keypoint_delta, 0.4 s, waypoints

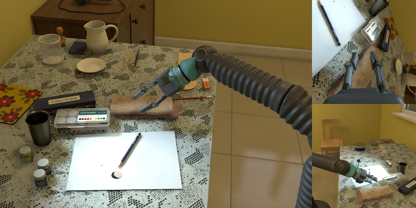R -37 654 870, -79 61 -7, -53 -62 58, 34. Camera 732, 1 60 80, 100 -1 0

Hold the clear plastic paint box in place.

R468537485454444494498487536
